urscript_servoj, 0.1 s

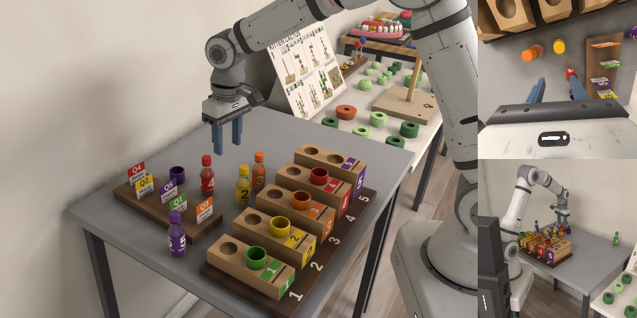R joints 25 25 99 0 56 15, 543 -224 918, 0 -1 -100, 63 78 -1, 50. Torso joints 399. Base. Camera 471 610 1417, 5 -84 -54, -100 -6 1
servoj([0.4315, 0.4374, 1.7223, -0.0071, 0.9821, 0.2534])
rq_move(140)
set_torso([0.399])
set_base([0.000, 0.000, 0.0000])

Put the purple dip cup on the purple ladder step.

servoj([0.4143, 0.5986, 1.4703, -0.0054, 1.0655, 0.2689])
